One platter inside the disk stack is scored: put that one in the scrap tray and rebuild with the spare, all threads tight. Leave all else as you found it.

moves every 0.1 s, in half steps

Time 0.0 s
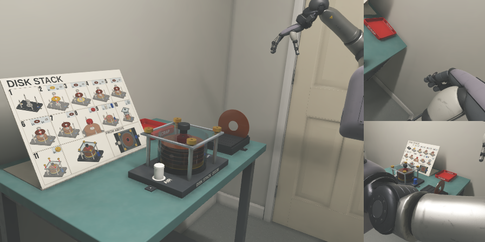C516 R604509557500600500418500557080t513490603i518589604m503590605r489590602e685506553

R499498498
B500504500
B501513501
R496498495 B502526503
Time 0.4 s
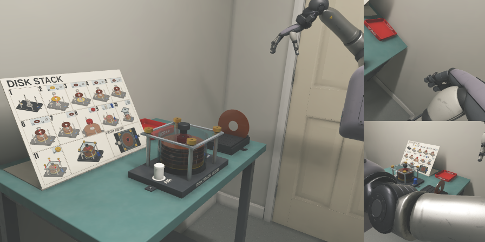C516 R603509555500600500418500557080t513490603i518589604m503590605r489590602e684506551

B503539504
B503550505
B503558506
B503563506
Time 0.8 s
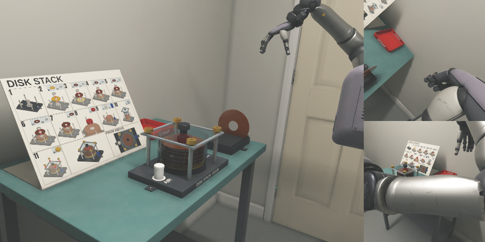C516 R586509536500600500417500555080t513490603i518589604m503590605r489590602e670506536

B504564506
B504563506
B504559506
B503552506
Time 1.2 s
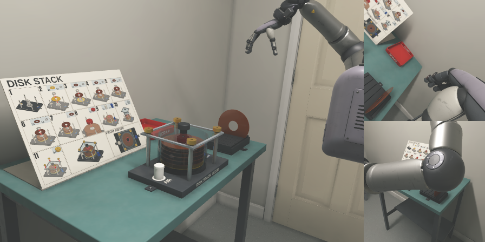C516 R570509516500600500416500554080t513490603i518589604m503590605r489590602e652506515

B502542505
B502531503
B501518501
hold
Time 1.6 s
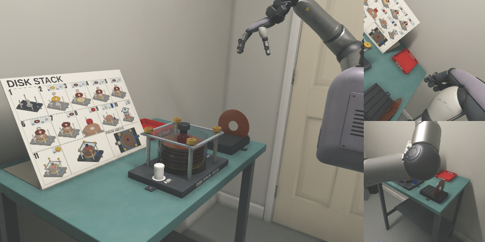C516 R560509504501600500415500553080t513490603i518589604m503590605r489590602e643507504

hold
hold
hold
hold
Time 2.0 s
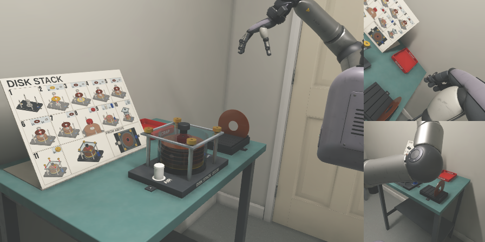C516 R561509505500600500415500553080t513490603i518589604m503590605r489590602e643507504

hold
hold
hold
E494499
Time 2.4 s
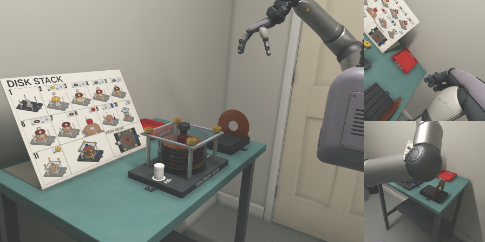C516 R561509505500600500415500553080t513490603i518589604m503590605r489590602e643506504

E473495
E444490
E420485
E416484
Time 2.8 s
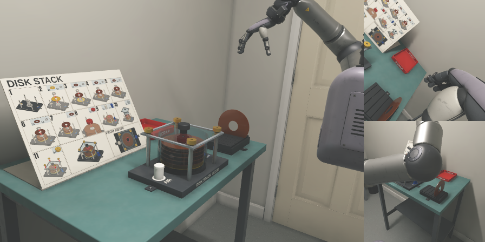C516 R561509505500600500415500553080t513490603i518589604m503590605r489590602e643506504

E435488
hold
hold
hold
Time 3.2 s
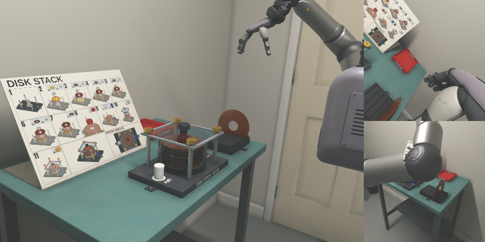C516 R561509505500600500415500553080t513490603i518589604m503590605r489590602e643506504

hold
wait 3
R495500496
R483500490500502500500
R462504478502506499500
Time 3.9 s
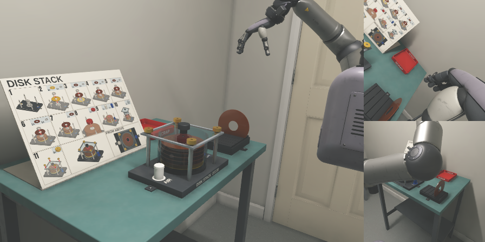C516 R560509504500600500416500554080t513490603i518589604m503590605r489590602e642506504

R435512466502510499500
R412522451502514499500
R394536436502516499500e425432486
R384550424500518500500e409426477
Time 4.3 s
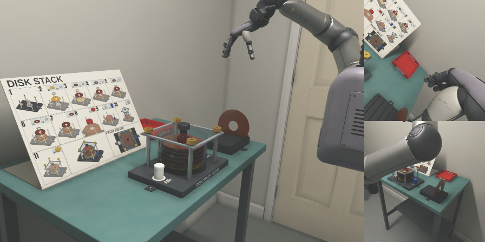C516 R547512497501600501420500560080t513490603i518589604m503590605r489590602e633497503

R385564414500516500500e399428470
R391576409500516503500e394438464
R403584408500514503500e395448458
R419586413500512503500e401460456
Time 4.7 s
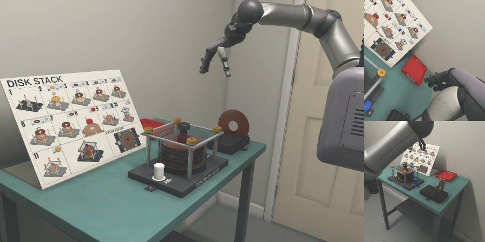C516 R525527480501600501427500569080t513490603i518589604m503590605r489590602e614485496

R437578424498508501500e415470458
R456564440498506501500e435480466
R473544460e458488476
R488524477
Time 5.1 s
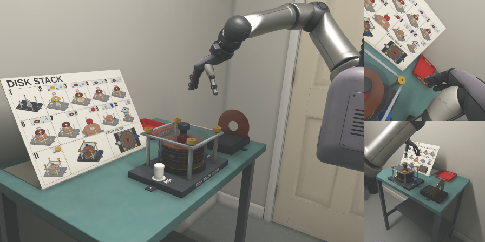C516 R518538470501600500430500571080t513490603i518589604m503590605r489590602e601480490

R496508491
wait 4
R500498497
hold
hold
R500498497
Ri499500500m500492500r500497501
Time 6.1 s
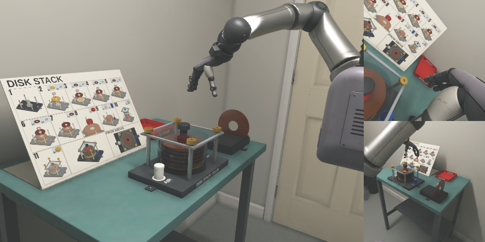C516 R518538469500600500430500571080t513490603i518589604m503590605r489590602e600480489

Ri497500500m500471494r500480500
Ri496500500m501453476r501451484
Ri496500500m502457464r502449462
Rm502475466r502465456
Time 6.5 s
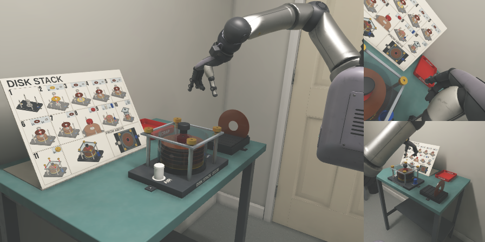C516 R518538469500600500430500571064t513490603i514589604m504545585r490544589e600480489

Rr501489471
Rr501498489
Rm500500495r500500495
R499496498500502500500t500505501i500494501r500501496
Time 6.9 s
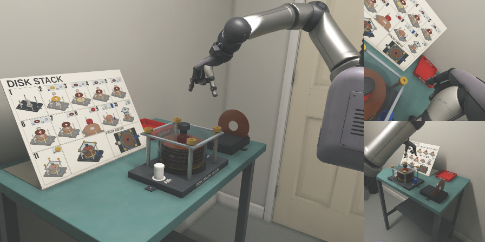C516 R518538469500600500430500571060t513489603i513588604m505537565r492533559e600480489

R496484501500504500500t500512501i500488501
R485484506500510500500t500512501i500488501
R460514520500526500500t500513500i500492499r500500499
R438556533498542501500t500512500i500493499
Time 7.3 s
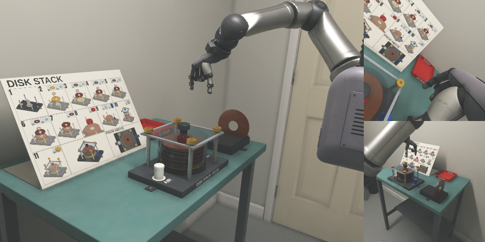C516 R516536470500600500432500574042t513501605i513575606m505537562r491534556e597480488

R419588545498552501500t500512500i500490500
R419598545501550502500t500512500i500488500
R442594533501538502500t500509499i500491499
R470584517501522502500t500497500i500499500
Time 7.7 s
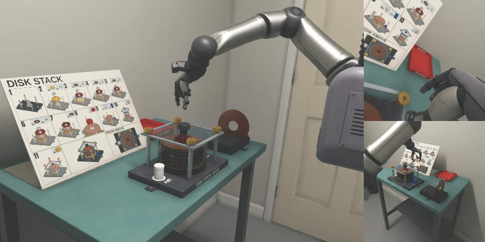C516 R502553478500600499459501591021t513516604i513562605m505537562r491534555e580486483

R491564504t500502500i500499500
R500544500t501518496i502480495m500500499r500500499
R500524497t499500500i500499500m500499500r501500500
Rt500499500i500502500r500500501
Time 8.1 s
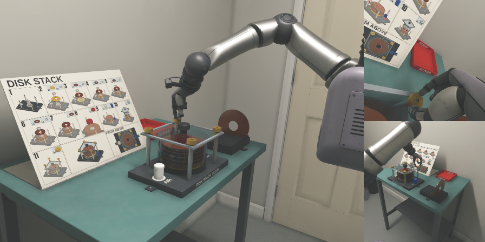C516 R500562480499600500463500593010t513523603i513556604m505537562r492534555e576490482

Ri499506501m500500501r500500501
hold
Ri499501500
R496498491i500499500
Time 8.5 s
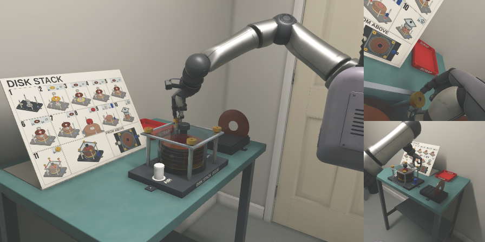C516 R500563479499600499463500593019t513518604i512562605m505537563r492534556e576491482

R482498469
R478498447
R501498444
R533498461
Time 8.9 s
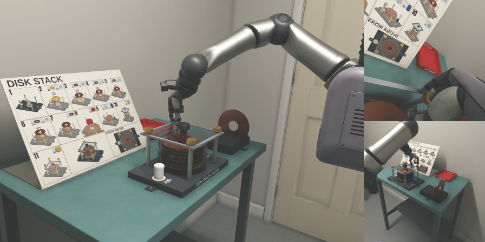C516 R499563471500600500462500593019t513517604i513562605m505537563r492534556e573491479

R562498497
R565498527
R539500546
R497500544i499504500
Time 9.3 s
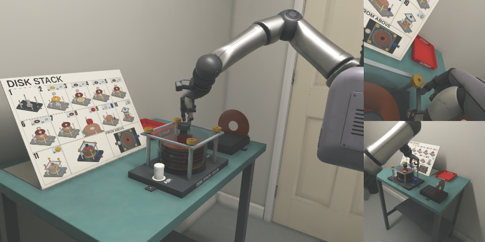C516 R507563476499600499462500593018t513517604i513560605m505537563r492534556e579488483

R455500516i500501500
R435498486502500499500
R446498460
R474498447
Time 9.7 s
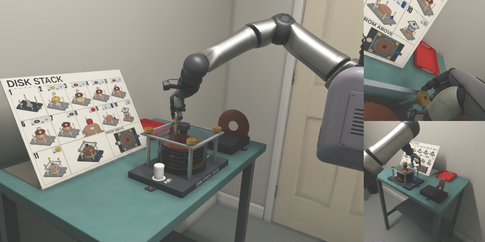C516 R498563474500600500463500593021t513517604i512566606m505537563r492534556e574491480

R522498459i501492499
R558496487i500496500
R565498522i500499500
R548500542
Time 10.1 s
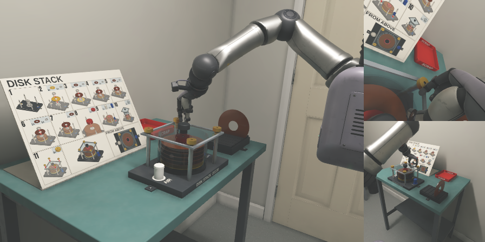C516 R505563472499600500462500593017t513517604i514557605m505537563r492534556e577488481

R505500544i499504500
R463498524i499502500
R437500492
R440498465
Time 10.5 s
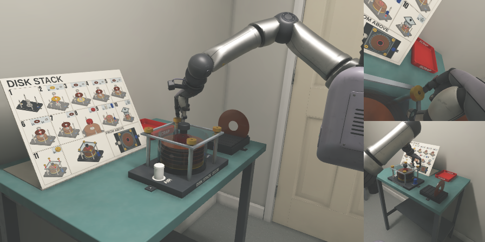C516 R501563477500600500463500593021t513517604i511567605m505537563r492534556e577489482

R469498448
R510498453i502492500
R553498481i502493500
R568498515i501496500
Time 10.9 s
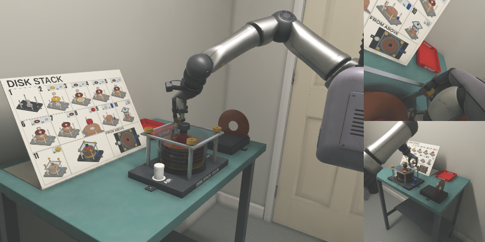C516 R503563471500600500462500593017t513517604i514558605m505537563r492534556e574489479

R552500541i499500500
R517500547
R467498526i499503500
R440498499
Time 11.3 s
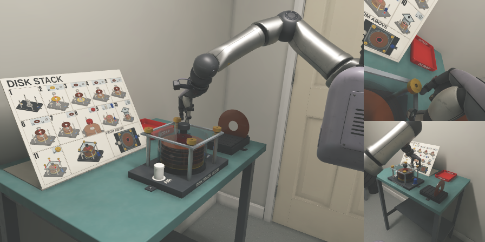C516 R504563478500600500463500593019t513517604i512561605m505537563r492534556e579488483

R438498469
R458498449
R503498450i502493499
R544498472i501493499
